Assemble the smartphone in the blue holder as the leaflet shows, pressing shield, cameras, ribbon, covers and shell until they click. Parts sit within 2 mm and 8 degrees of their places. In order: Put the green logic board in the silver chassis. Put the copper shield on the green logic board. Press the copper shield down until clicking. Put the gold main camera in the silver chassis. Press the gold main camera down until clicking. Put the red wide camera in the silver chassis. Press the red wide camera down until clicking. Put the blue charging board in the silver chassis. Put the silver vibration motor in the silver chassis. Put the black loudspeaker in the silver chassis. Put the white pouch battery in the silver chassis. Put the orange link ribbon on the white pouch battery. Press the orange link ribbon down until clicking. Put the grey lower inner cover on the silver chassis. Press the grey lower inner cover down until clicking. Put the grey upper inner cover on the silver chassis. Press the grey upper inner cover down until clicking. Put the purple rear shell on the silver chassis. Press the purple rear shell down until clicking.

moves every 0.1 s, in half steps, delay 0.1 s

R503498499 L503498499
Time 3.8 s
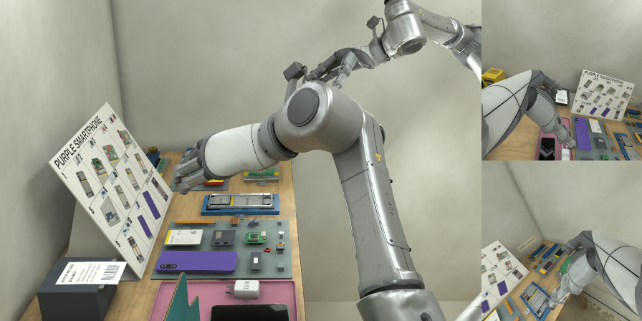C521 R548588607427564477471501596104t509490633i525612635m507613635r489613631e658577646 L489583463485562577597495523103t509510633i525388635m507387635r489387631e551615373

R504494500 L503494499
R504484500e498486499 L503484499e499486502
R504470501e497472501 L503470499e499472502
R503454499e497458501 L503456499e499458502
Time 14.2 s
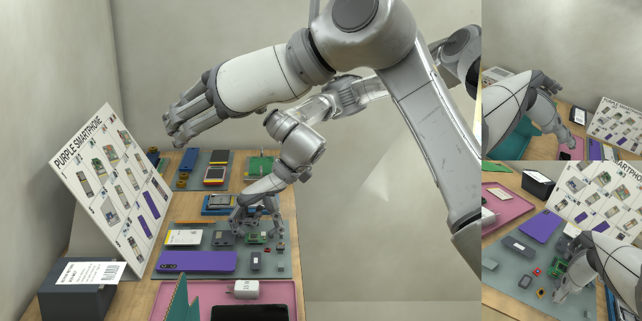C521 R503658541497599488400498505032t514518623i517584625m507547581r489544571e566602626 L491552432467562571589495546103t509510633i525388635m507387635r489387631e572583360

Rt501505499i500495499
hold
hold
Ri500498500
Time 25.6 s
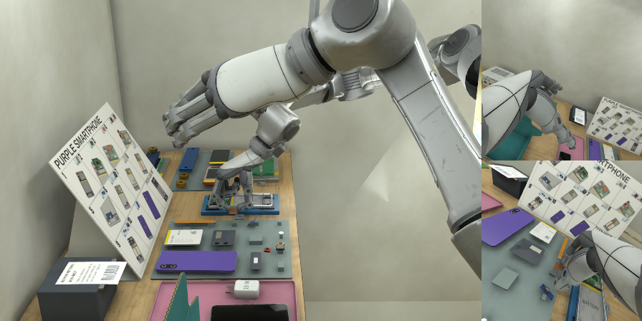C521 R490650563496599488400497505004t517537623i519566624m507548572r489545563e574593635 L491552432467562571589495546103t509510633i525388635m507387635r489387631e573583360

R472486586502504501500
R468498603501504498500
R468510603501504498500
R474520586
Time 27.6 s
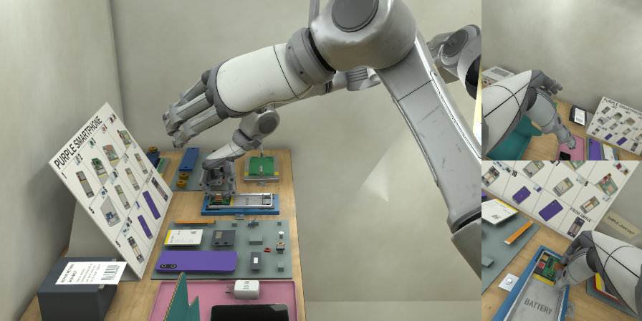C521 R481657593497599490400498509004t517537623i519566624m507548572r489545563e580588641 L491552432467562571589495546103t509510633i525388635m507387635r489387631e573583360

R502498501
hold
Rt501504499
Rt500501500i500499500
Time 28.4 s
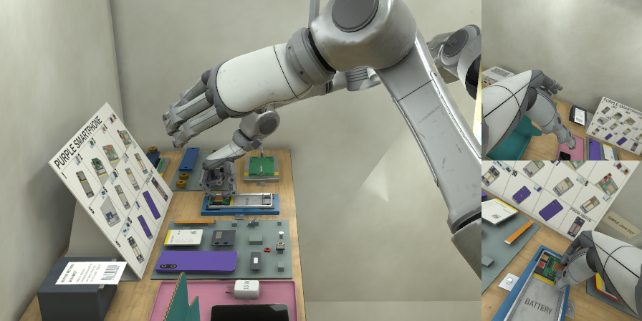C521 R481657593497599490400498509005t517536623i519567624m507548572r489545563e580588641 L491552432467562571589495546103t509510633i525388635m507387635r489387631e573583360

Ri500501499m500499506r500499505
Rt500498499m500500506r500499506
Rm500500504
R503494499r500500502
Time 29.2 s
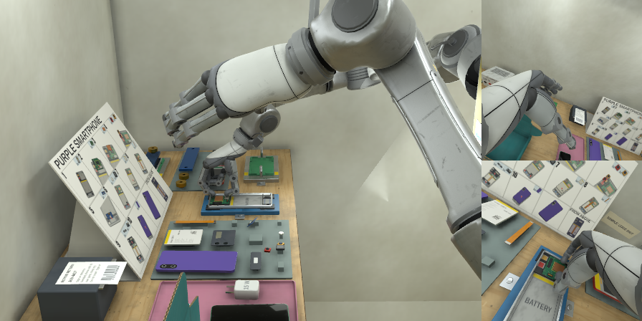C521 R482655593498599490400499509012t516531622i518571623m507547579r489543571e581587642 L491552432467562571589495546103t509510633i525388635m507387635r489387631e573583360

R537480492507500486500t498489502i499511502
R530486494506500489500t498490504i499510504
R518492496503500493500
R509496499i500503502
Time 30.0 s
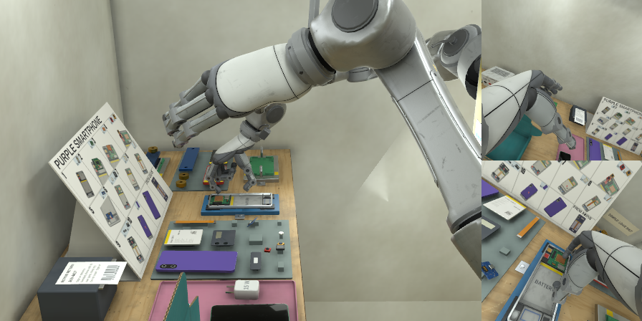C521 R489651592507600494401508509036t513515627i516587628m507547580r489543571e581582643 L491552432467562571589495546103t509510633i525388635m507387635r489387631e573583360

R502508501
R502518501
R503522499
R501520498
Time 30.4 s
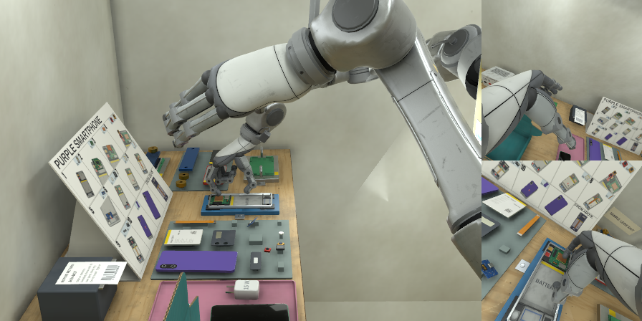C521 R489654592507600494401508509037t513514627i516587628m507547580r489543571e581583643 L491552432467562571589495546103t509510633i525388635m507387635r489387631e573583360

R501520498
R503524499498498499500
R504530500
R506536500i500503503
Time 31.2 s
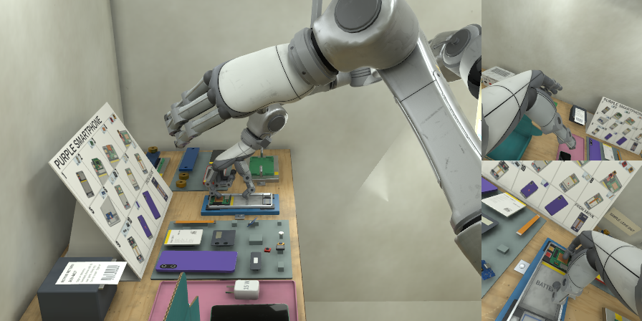C521 R488656592503600493400503509035t513514627i516583625m507547580r489543571e581586642 L491552431467562571589495546103t509510633i525388635m507387635r489387631e572583360

Ri500509506
R511530500i500510506
R511520500i501511506
R508510501i501512505e495508496
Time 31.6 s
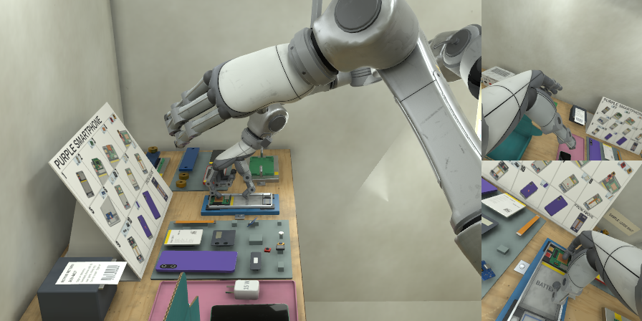C521 R488656592503600493400503509035t513514627i516583627m507547580r489543571e581586642 L492552431467562571589495546103t509510633i525388635m507387635r489387631e572583360

R506500500
R504492500i500511503
R503486499i500511502
R503482499i499507500
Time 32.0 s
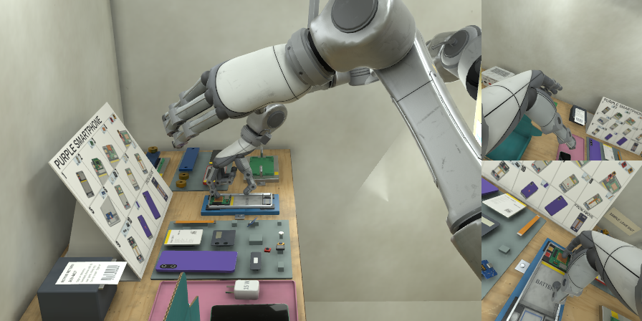C521 R489654592506600493401507509040t513514627i517595631m507547580r489543571e581584643 L491552432467562571589495546103t509510633i525388635m507387635r489387631e572583360

R504480500i499497498
R504482500i500492497
Ri500493497
hold
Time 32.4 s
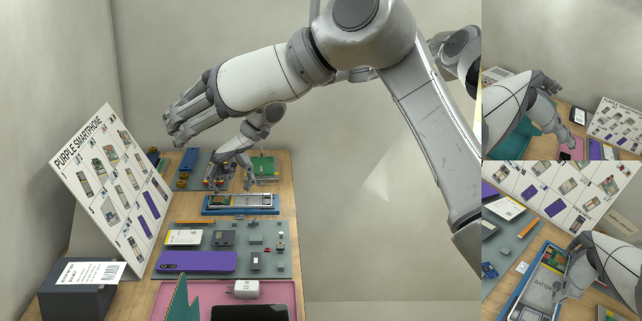C521 R489651592507600493401507508038t513514627i516589628m507547580r489543571e581583643 L491552432467562571589495546103t509510633i525388635m507387635r489387631e573583360

Ri500498500
Ri500499500
hold
hold
R507488492500504500500t501503497i500497497
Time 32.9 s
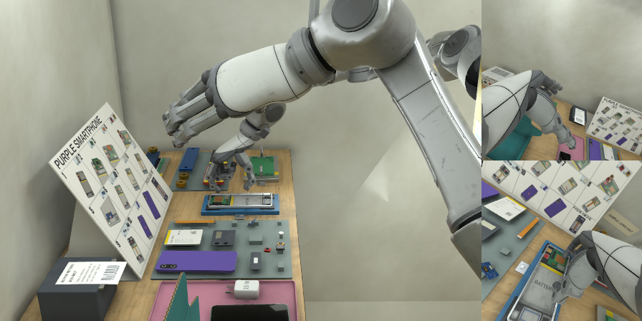C521 R489651592507600493401508508037t513514627i516587628m507547580r489543571e581583643 L491552432467562571589495546103t509510633i525388635m507387635r489387631e572583360

R513480481499506502500t501507496i500493496
R525476456499512504500t502509496i501491496
R540478434499516504500t502509498i501490498
R549480416499518504500i501490500
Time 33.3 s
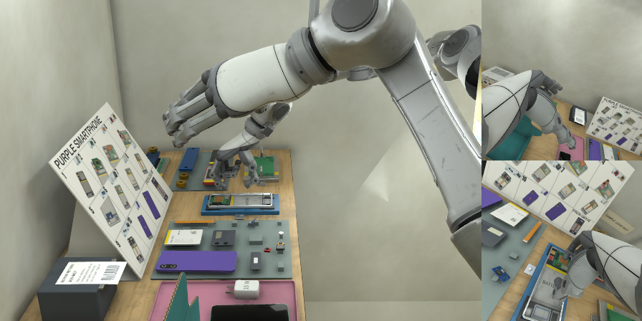C521 R493647586505600492401506515025t515522622i517578623m507547580r489543571e581582643 L491552432467562571589495546103t509510633i525388635m507387635r489387631e572583360

R551486410498518506500t501504500i501490500
R553494404498520506500t501503500i501495500
R555498405500520504500t501505500i501495500e454552457
R555502405500518504500e451560448
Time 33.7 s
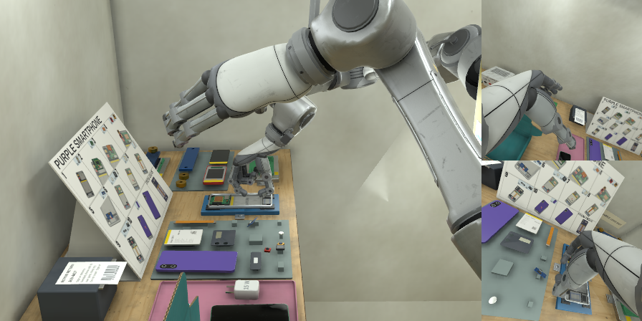C521 R503645567499600491404502528014t516528622i518568624m507547580r489543571e576587639 L491552432467562571589495546103t509510633i525388635m507387635r489387631e572583360

R554508407500518504500t501504500i500498500e448564438
R553514411499520504500t501504500
R551518414499520504500t501504500e443552425
R541522430500518504500t500501500i500498499e444532432
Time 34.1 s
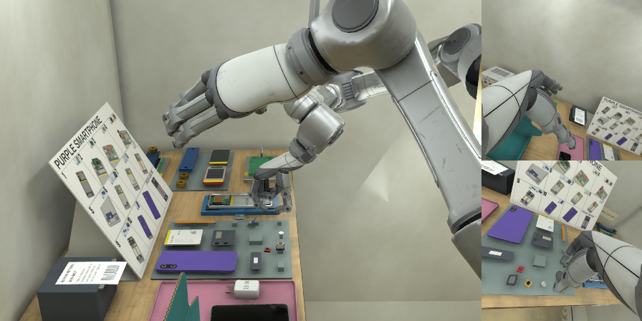C521 R513647548494599490409499542007t517533622i519566624m507547580r489543571e566599628 L491552432467562571589495546103t509510633i525388635m507387635r489387631e573583360

R532526450501514503500t500502499i501496498m500500497r500500497e455516445
R519522473501510503500t500499500i499500500m500500501r500500501e470506465
R508516490500506500500t500502500i500499500m499500500r500501500e483498483
R504508500t500503500i500498500m500500498r500501498e493496491
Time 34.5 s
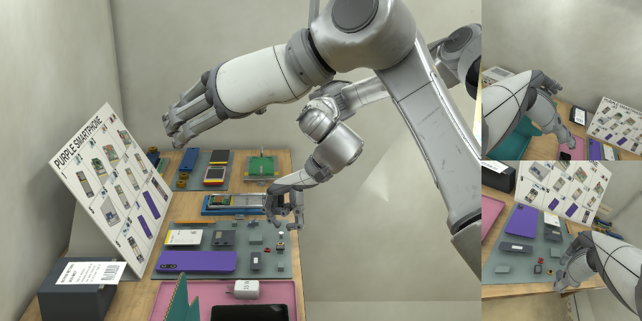C521 R518652538490599491414496550005t517534622i519564623m507547579r489543570e557604617 L491552431467562571589495546103t509510633i525388635m507387635r489387631e572583360

R502502501500500500500r500500497
Rt500500501i500502501m500500502r500499502
Rm500500502
Rm500500502
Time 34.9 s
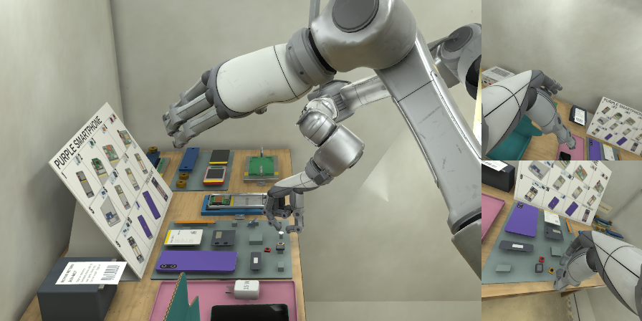C521 R518653538491599491414496551003t517536622i519564623m507547579r489543570e556603616 L491552431467562571589495546103t509510633i525388635m507387635r489387631e573583360

Rm500500501
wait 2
R499508497
R496518492e490496492
R496526492500498500500e485486490
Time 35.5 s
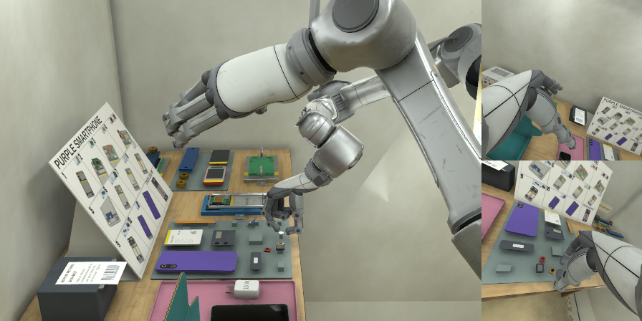C521 R518654538491599492414496551004t517536623i519565624m507547580r489543572e556604616 L491552431467562571589495546103t509510633i525388635m507387635r489387631e573583360

R498526495e483480494
R499520497e486484497
R501512498e488486498
hold
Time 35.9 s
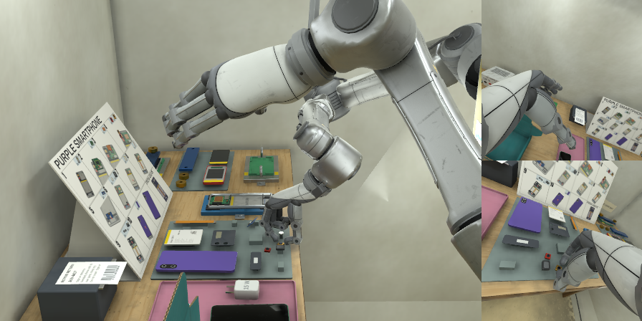C521 R517659536491599491414496550004t517536623i519565624m507547580r489543572e552600614 L491552431467562571589495546103t509510633i525388635m507387635r489387631e573583360

hold
hold
Rt501504500i500496500
Rt501506500i500495500
Ri500495500
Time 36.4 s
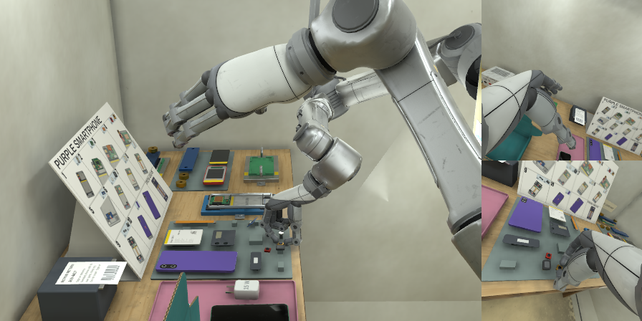C521 R517660536491599491413496550001t518538623i519564624m507547580r489543572e552600614 L491552431467562571589495546103t509510633i525388635m507387635r489387631e573583360

Rt501506500i501495500
Rt501503498i501496498r500500499
Rt501504498i501495497m500500497r500500497
R502498501
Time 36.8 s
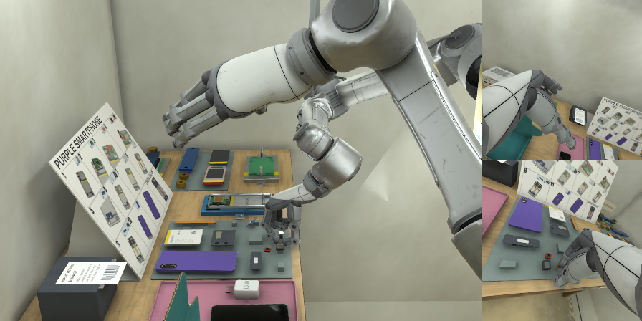C521 R517659536491599491413496550000t518540623i519562625m507547580r489543571e552600614 L491552431467562571589495546103t509510633i525388635m507387635r489387631e573583360

R502494501m500500496r500500497e492486499
R502488501m500500497r500500497e487476500
R501482503m500500497r500500497e485472499
R504480501e485472499
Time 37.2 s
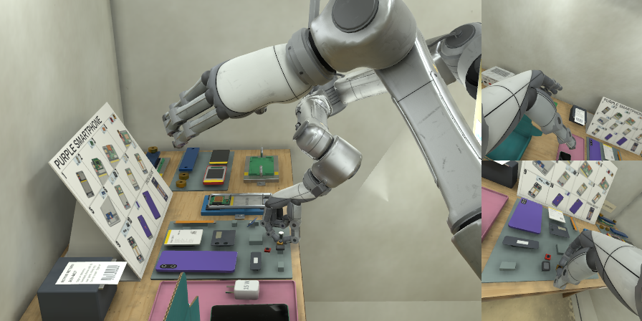C521 R517658536491599491413496550000t518540623i519562625m507547575r489543567e551597614 L491552431467562571589495546103t509510633i525388635m507387635r489387631e573583360

R502476501m500501497r500501498e485472499
R502480501e487474500
hold
hold
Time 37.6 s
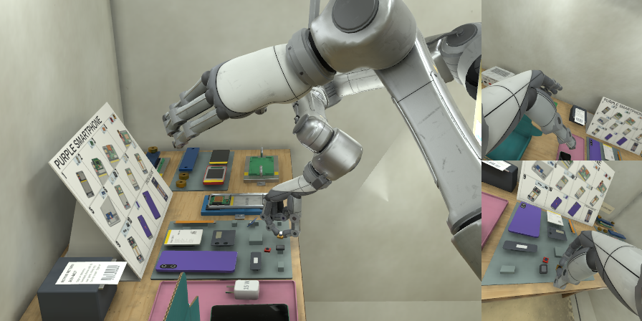C521 R517654536491599491414496550000t518540623i519562624m507548572r489544564e548592613 L491552431467562571589495546103t509510633i525388635m507387635r489387631e573583360

hold
R497486507500496500500
R490474515500494500500
R471466536500490500500
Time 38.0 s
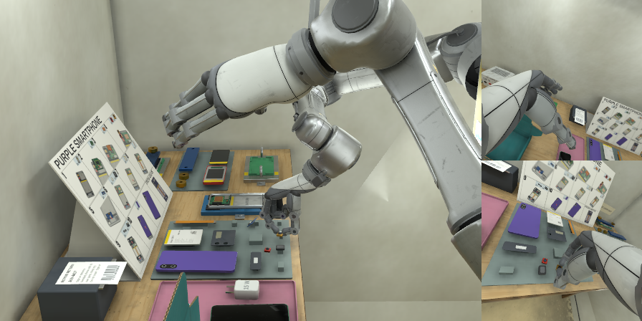C521 R516652537491599491413496549000t518540623i519562624m507548572r489544564e548590614 L491552431467562571589495546103t509510633i525388635m507387635r489387631e573583360

R456468556500486500500
R442474575498482499500
R434480584498482499500
R431488587500482500500
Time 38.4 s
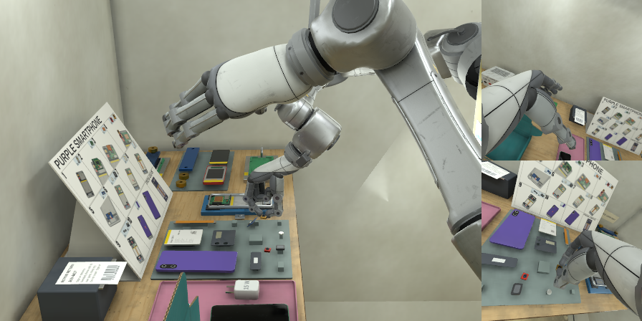C521 R505647551493599490407497538000t518540623i519562624m507548572r489544564e557576628 L491552431467562571589495546103t509510633i525388635m507387635r489387631e573583360

R429494587499482502500
R430500585499482502500
R429506587499482502500
R432514584500482500500
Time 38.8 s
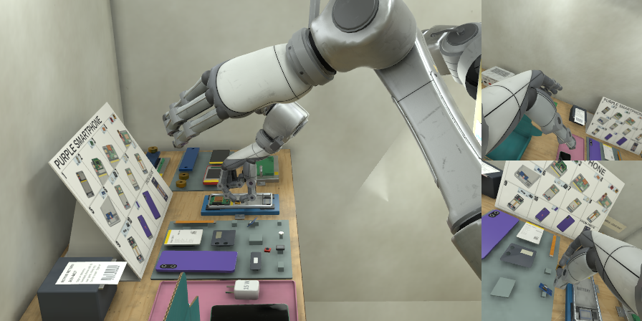C521 R492646567494599490404497527000t518540623i519562624m507548572r489544564e564570635 L491552432467562571589495546103t509510633i525388635m507387635r489387631e573583360

R439522578500482500500
R452528561499482502500
R466530545499486502500
R482526525499490502500
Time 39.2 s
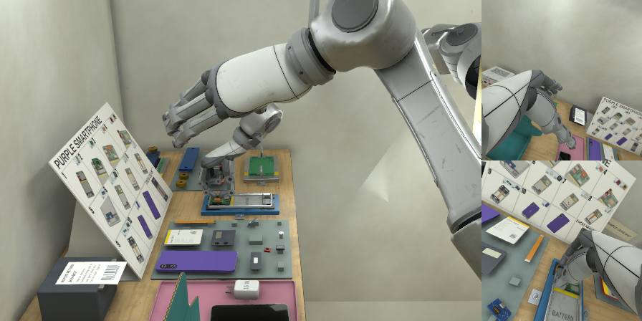C521 R480651581496599489401497514000t518540623i519562624m507548572r489544564e568569637 L491552432467562571589495546103t509510633i525388635m507387635r489387631e573583360

R494520511499494502500
R501510503
hold
R503498499500500500500
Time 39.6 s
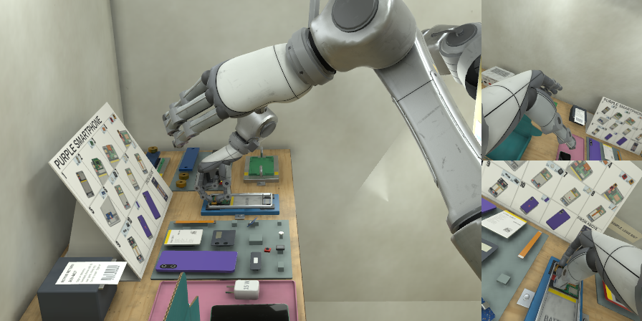C521 R478655584496599489401497510000t518540623i519562624m507548572r489544564e568570637 L491552432467562571589495546103t509510633i525388635m507387635r489387631e573583360

hold
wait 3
R501502498
R499504497
R501506498
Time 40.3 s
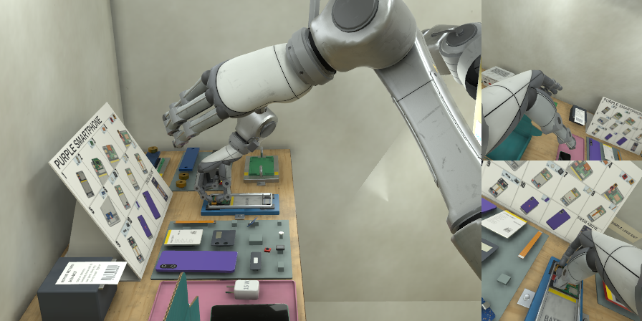C521 R478655584496599489401497510000t518540623i519562624m507548572r489544564e568571637 L491552432467562571589495546103t509510633i525388635m507387635r489387631e573583360

R503504499
hold
hold
hold
Rt500502499i500498499
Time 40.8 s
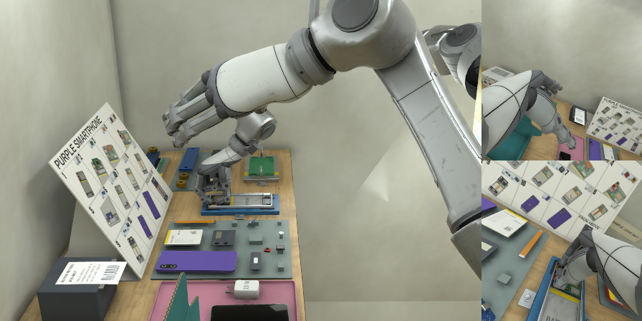C521 R478656583496599489401497510000t518540623i519562624m507548572r489544564e568571637 L491552432467562571589495546103t509510633i525388635m507387635r489387631e573583360

Rt500499500i500499500
Ri500501500
Rt500499500
Rt500498500i500503500m500500502r500500501
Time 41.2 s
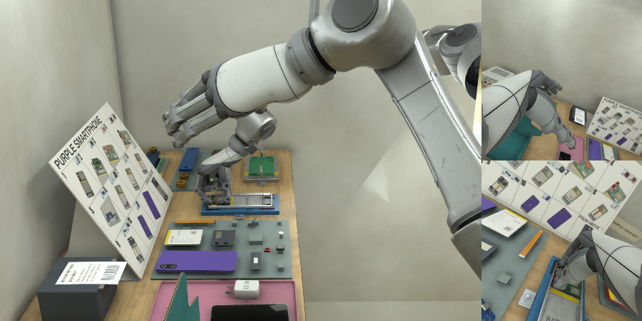C521 R478656583496599489401497510000t518539623i519562624m507548572r489544564e568571637 L491552432467562571589495546103t509510633i525388635m507387635r489387631e573583360

Rt500497500m500499505r500499504
Rm500499505r500499505
hold
Ri499501499r500500501
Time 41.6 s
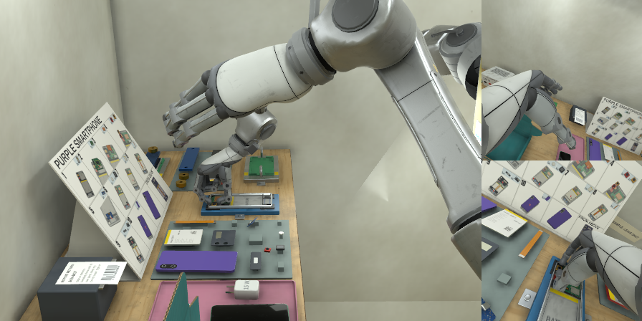C521 R478656583496599489401497510003t517536623i519565624m507547576r489543568e568571637 L491552432467562571589495546103t509510633i525388635m507387635r489387631e573583360

R502494501
R504488500500500496500m500500501
R511480498497500484500m500500502r500500501
R516478497496500477500r500500502
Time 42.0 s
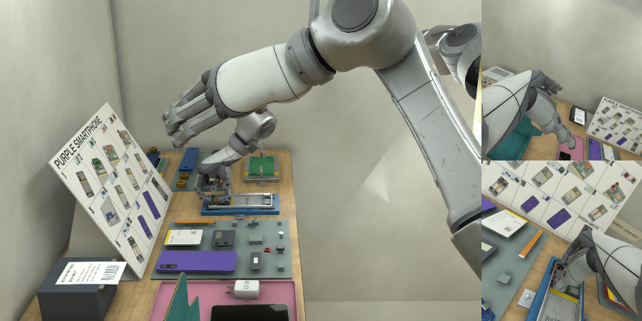C521 R478655583498599488401500510004t517536623i518566623m507547577r489543569e567570637 L491552432467562571589495546103t509510633i525388635m507387635r489387631e573583360

R513484499498500478500m499501502
R509492499497500484500
hold
Ri500499500m500500501
